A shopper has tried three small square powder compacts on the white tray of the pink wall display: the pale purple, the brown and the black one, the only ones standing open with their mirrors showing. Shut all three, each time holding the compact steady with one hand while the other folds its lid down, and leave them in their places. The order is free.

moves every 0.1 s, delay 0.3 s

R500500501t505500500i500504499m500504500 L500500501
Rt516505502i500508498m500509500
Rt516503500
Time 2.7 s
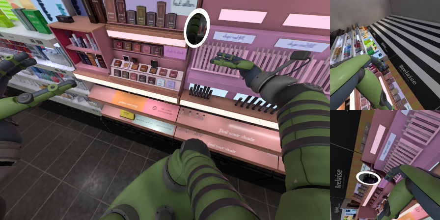C552 R548549351415495552549528583118t515472641i523610644m506610644e525540226 L438532304547484587588513455118t515527641i523390644m506390644e417542152

Rt516503500
Rt516512501
Rt517531505
Rt517536505
Rt515537502
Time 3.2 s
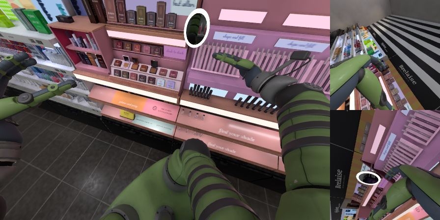C552 R548549351415495552549528583118t537477642i523618642m506619644e525540226 L438532304547484587588513455118t515527641i523390644m506390644e417542152

Rt512537497
Rt510536494
Rt508533491
Rt507527491
Rt504526489
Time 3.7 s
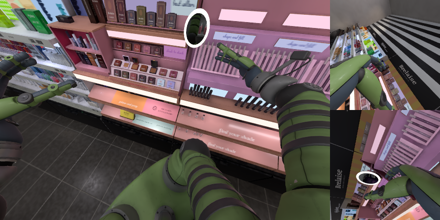C552 R548549351415495552549528583070t560534643i523618642m506619644e525540226 L438532304547484587588513455118t515527641i523390644m506390644e417542152

Rt502525488
Rt500525487
Rt499521488
Rt498519488
Rt496519487
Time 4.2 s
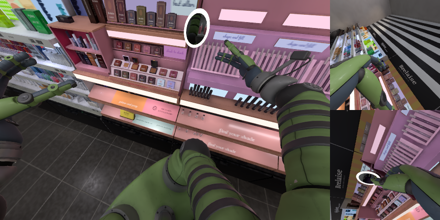C552 R548549351415495552549528583028t568575627i523618642m506619644e525540226 L438532304547484587588513455118t515527641i523390644m506390644e417542152

R500500502t494518488
Rt497512490
Rt500507493
Rt502503495
Rt503502496
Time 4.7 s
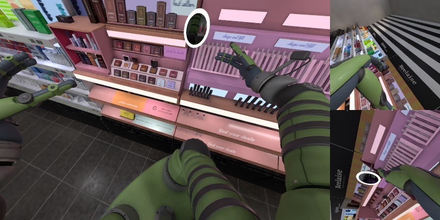C552 R548549351415495552549528583000t563603608i523618642m506619644e525540226 L438532304547484587588513455118t515527641i523390644m506390644e417542152

Rt503502496
Rt503501497 Lt499495501m500511500
Rt502501498 Lt497495500m500519500
Lt494495501m501518501
Lt493494502m501515501
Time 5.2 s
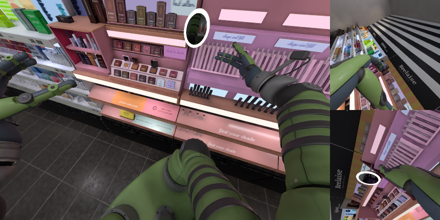C552 R548549351415495552549528583000t567608601i523618642m506619644e525540226 L438532304547484587588513455118t515527641i523390644m506392644e417542152

Lt495492503m499518497
Lm499518496
Lt500494501m499518495
Lt501495501m500517494
Lt501495501m500516493
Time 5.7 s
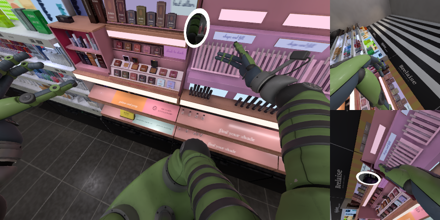C552 R548549351415495552549528583000t568608600i523618642m506619644e525540226 L438532304547484587588513455095t507516644i523390644m506422642e417542152

Lt501495502m499515493
Lt501492502m499515491
Lt501490501m500514491
Lt501492500m500513490
Lt502489500m500512489
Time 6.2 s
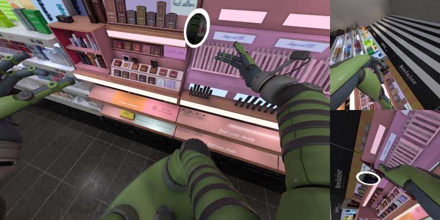C552 R548549351415495552549528583000t568608600i523618642m506619644e525540226 L438532304547484587588513455075t508508646i523390644m505447632e417542152

Lt502485501m500511489
Lt503483501m500510488
Lt502487500m500509488
L500500502t501496501m500508488
Lt501496501m500507487
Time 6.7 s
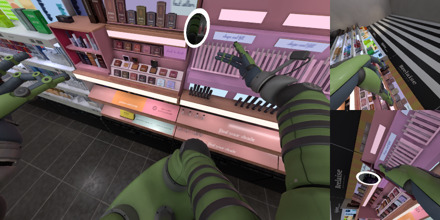C552 R548549351415495552549528583000t568608600i523618642m506619644e525540226 L438532304547484587588513455044t511488649i523390644m505467614e417542152

Lt501491499m500507488
hold
Lt500492499
Lt500487498
Lt501486498
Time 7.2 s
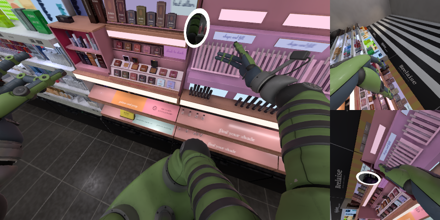C552 R548549351415495552549528583000t568608600i523618642m506619644e525540226 L438532304547484587588513455034t514481650i523390644m505476598e417542153

Lt501487498
R499500501499499500500 Lt501484498
R496501502498496499500 Lt501487498
R493501504497493498500e513497503
R489502505496490497500e520496504
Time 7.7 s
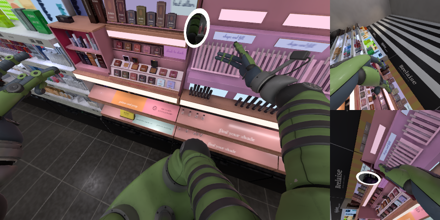C552 R548549351415495552549528583000t568608600i523618642m506619644e525540226 L438532304547484587588513455018t516466647i523390644m505477597e417542153

R486503506495487496500e527495505
R482504506493484495500e531493508
R479505507492482493500e536492511
R477506507490479492500e540492515
R475507506489477491500e544491519
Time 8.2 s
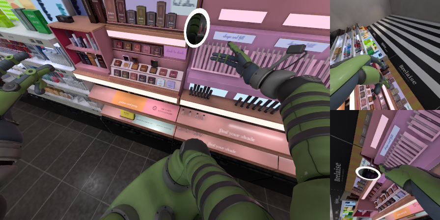C552 R544550352409501540539531587000t568608600i523618642m506619644e533538228 L438532304547483587588513455009t517457646i523390644m505477596e417542153

R474508505488475489500e547491523
R473509503488473487500e548491527 L500499501
R473509502488473485500e549492532
R474509502487472484500e548492537
R475509502487472482500e546492541
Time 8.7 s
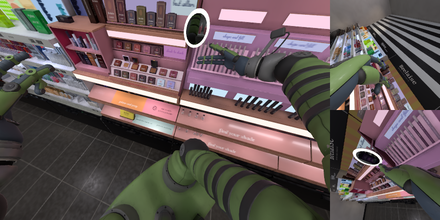C552 R532554352402519506513542590000t568608600i523618642m506619644e549535235 L438532304547484587588513455009t517457646i523390644m505477596e417542153

R477509502488472480500e543492546
R478508502489473478500e539493549
R480506503491475476500e534494551
R481503504492476475500e529494553
R482501506494478474500e524494554
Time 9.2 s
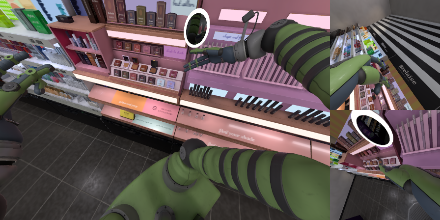C552 R525559350413538469494554584000t568608600i523618642m506619644e567532251 L438532304547484587588513455009t517457646i523390644m505477596e417542153

R483498508496480474500e518494554
R483496509498482474500e512495553
R482493510500484475500e507495551
R481491511502486476500e502495549
R480488511504488478500e498495545
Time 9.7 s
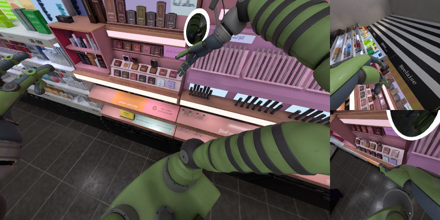C552 R520561351443559443491564576000t568608600i523618642m506619644e576530272 L438532304547484587588513455009t517457646i523390644m505477596e417542152

R480487511505490480500e494496541
R480485510506492482500e491496537
R481485509507493483500e490496532
R482485507507495485500e489496528
R483486506507496488500e489497523
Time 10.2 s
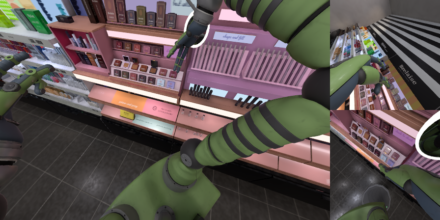C552 R513557355475576440499562579000t568608600i523618642m506619644e575528289 L438532304547484587588513455009t517457646i523390644m505477596e417542152

R485487504506497490500e490497519
R487489503505497492500e491498515
R490491502504498494500e492498512
R493494501503499496500
hold
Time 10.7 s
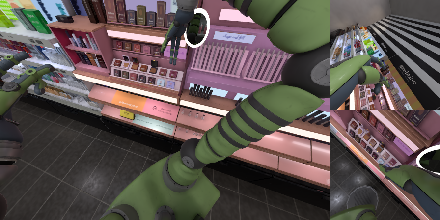C552 R509552358490583445503555583000t568608600i523618642m506619644e571526298 L438532304547484587588513455009t517457646i523390644m505477596e417542152

hold
hold
R500499500
hold
R499500501 L501501501
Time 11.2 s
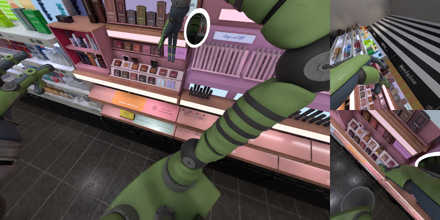C552 R507551358493585448504553585000t568608600i523618642m506619644e570526300 L438532304547484587588513455009t517457646i523390644m505477596e417542152

R497501503502500500500 L504505506499500500500
R493503506503501500500 L508510514497499500500
R488505510506502499500 L513517525495499500500
R483507514508504499500 L518524535494498500500
R479509517510505499500 L523530544493498500500
R477510519511505499500 L526534550492498500500
R476511521512505499500 L527536553491498500500
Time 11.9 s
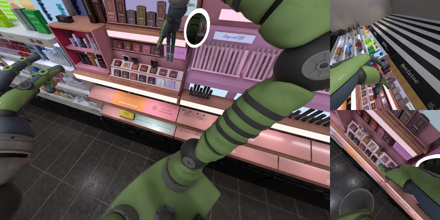C552 R504552361493587452506549587000t568608600i523618642m506619644e569526301 L441537310546487588589511455009t517457646i523390644m505477596e418537160

R476511521513505499500 L528537553491498499500
R476512522513505499500 L528537553491498499500
R476513521513505499500 L528538553491498500500
R476514521513505499500 L528537554491498500500
R477514521513505499500 L528537554491498500500
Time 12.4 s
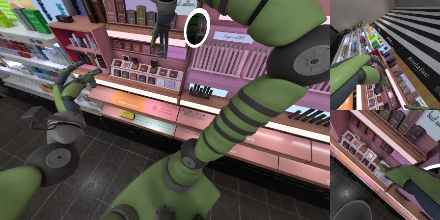C552 R495557370491594467513534593000t568608600i523618642m506619644e565525303 L451551330543497590590506457009t517457646i523390644m505477596e418524188

R477514521513505499500 L528537553491498500500
R478515521513506499500 L528537553491498500500
R479515521513506499500 L528537553490497500500
R479517521512506498500 L528536554490497499500
R481517522512505499500 L527536554491497500500
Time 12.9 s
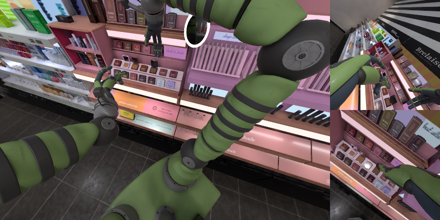C552 R486563379491598484520518596000t568608600i523618642m506619644e561524306 L462566352541508591591501459009t517457646i523390644m505477596e420520219

R482519522512505499500 L527536554491498500500e523515566
R484519522513505499500 L527536554491498500500
R485521521513505499500 L527535553491498499500
R487522521513505499500 L527534554491498500500
R491523520513505499500 L526533552492498500500
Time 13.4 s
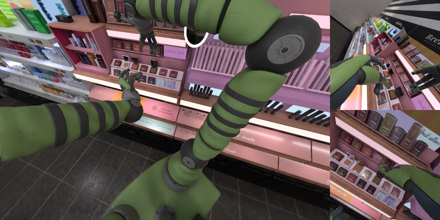C552 R478571390493600502528500596000t568608600i523618642m506619644e556523310 L473583376538521590593494463009t517457646i523390644m505477596e428525246

R494522517511505499500 L523529548492498500500
R497519514510504499500 L519524540494498500500
R499515509507503499500 L514517531495499500500
R500510506506502499500 L510512521497499500500
R501506502 L505506512
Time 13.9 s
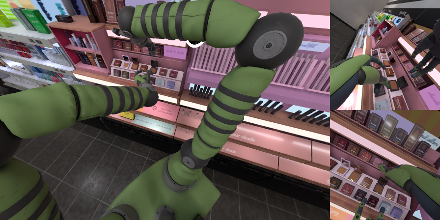C552 R475580399495598518534485593000t568608600i523618642m506619644e552523313 L482595395535531588594490466009t517457646i523390644m505477596e437534267

hold
R500500499
hold
hold
hold
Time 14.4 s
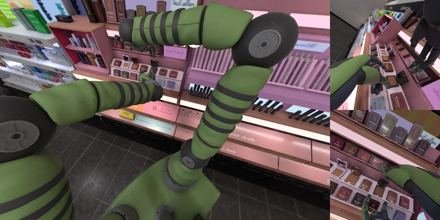C552 R475582401496598522536481592000t568608600i523618642m506619644e551523314 L484598400535532588594490467009t517457646i523390644m505477596e440538272

hold
R500498497 L500499497
R500498495 L500498496
hold
R500498496 L500498496
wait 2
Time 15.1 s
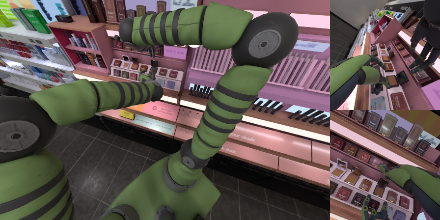C552 R475582400496598522535481592000t568608600i523618642m506619644e551523314 L484598399535532588594489467009t517457646i523390644m505477596e440538272

hold
R501502504500501500500 L501501501
R502504510500502500500 L502503504
R504507516500503500500 L503505507
R504508517 L503505508
R503509513500502500500 L504505510
R501510508 L504506512
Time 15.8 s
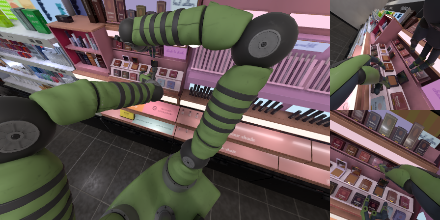C552 R476583402496598521536481591000t568608600i523618642m506619644e550523315 L485598400535532588594489467009t517457646i523390644m505477596e440539273

R500511504 L505508515
R500512502 L505508516
R500510500 L505506514
R500507499 L504505511500500499500
hold
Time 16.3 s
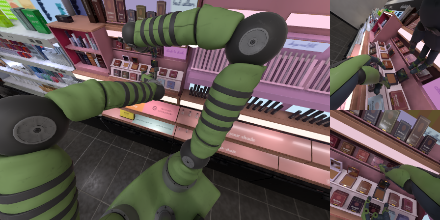C552 R477587407497598521538482590000t568608600i523618642m506619644e548524317 L486601405535533588594489467009t517457646i523390644m505477596e443543278

R499501499
hold
Rm499500501
R500499498m499499501
hold
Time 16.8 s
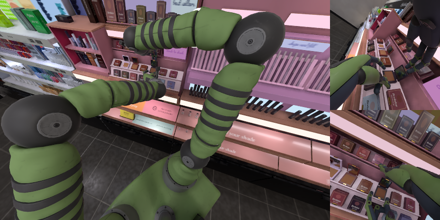C552 R477589407497598521538481590000t568608600i523618642m506620644e548524318 L487603409535532588594489467009t517457646i523390644m505477596e444545280

Rm500499500 Lt500494499i500504500
Rm501499500
Li500504500
Rm501499499 Lt500493499
Lt500491499
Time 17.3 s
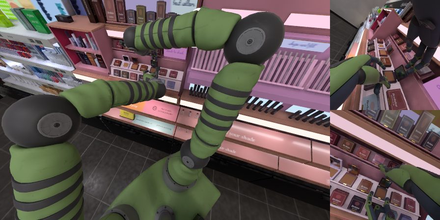C552 R477589407497598521538481590000t568608600i523618642m506619644e548524318 L488603409535532588594489467005t517455645i523393644m505477596e444545280

Rm500499499 Lt500489498i500502500
Rm499500500 Lt500489498i500504501
Lt500490497i500507501
L500499498t500489497i499510502
Rm500501501 Lt501487496i499513502
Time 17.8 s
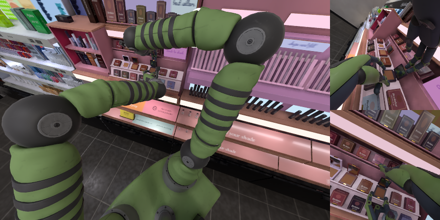C552 R477590407497598521538482590000t568608600i523618642m507618643e548524318 L487603409535532588594489467001t517450645i523391643m505477596e444545280

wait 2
Lt500503501i499503501
Lt500504502i499506501
R500500498 Lt500506502i499508501
R500504499 L501498498i499509501
R499507499 L502498498t500499499i499508500
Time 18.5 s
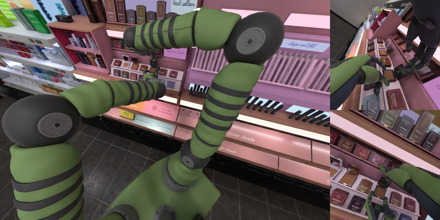C552 R477590407497598521538482590000t568608600i523618642m506620644e548524318 L487603409535532588594489467002t517452645i523392644m505478596e444545280

R498506495499500501500m500499500 Lt500491497
R496501489498499501500 L501499498
R495497483497499501500
R494496479497498501500 Lt500493499i501495501
R493498478495499500500 Lt500491499i502496501
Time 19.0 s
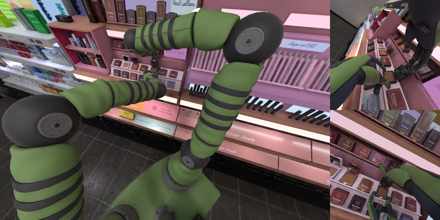C552 R476591407496598521539482591000t568608600i523618642m506620644e548524318 L488603409535532588594489467003t517455645i522397643m505478596e444545280

R492501479495500499500 Lt500491499
R492505481494502497500 Lt500492499i501501501
R492508483493502496500 Lt499494499i499505501
R493511485493502496500 Lt499497500i498509501
R494514488493502496500
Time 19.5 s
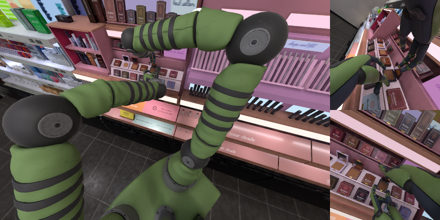C552 R474591400496599516537487592000t568608600i523618642m506619644e548524317 L488603409535532588594489467001t517450645i525390644m505477596e444545280

R495516491493502496500
R496517495494502496500 Lt501502499i499504500
R497517499495502497500 Lt502499498i499506500
R500517502 Lt503494496i499507500
R501518503 Lt503488496i498508500
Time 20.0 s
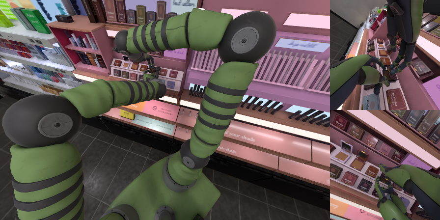C552 R472596395502600506540493592000t568608600i523618642m506619644e543524320 L488603409535532588594489467001t517451646i523392644m505478596e444545280

R502517504 Lt503485496i498509501
R503518505m502500502 Lt502488498i498510502
R503518505m502501503
R503517505i501501499m503500503
R503516504i502503499m504500504
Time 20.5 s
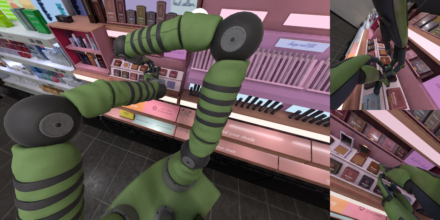C552 R471601396505600506541493591000t568608600i523618642m505618643e541525323 L488603409535532588594489467002t518451643i523392643m505478596e444545281

R502510501i503506498m505500503
R500503497i502507498m506501503
R498496493i501506498m506503502
R497490490i499501500m505505502
R497490491i498497501m502508500
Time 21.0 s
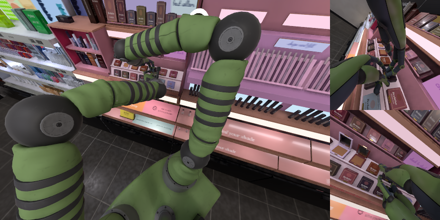C552 R472601397506599510542489590000t568608600i525619641m506615644e540525324 L488603409535532588594489467002t518451644i522392643m505478596e444545281

Ri498495502m497508498
R500494496m495502498
Rm496497499
Rm498495500
hold
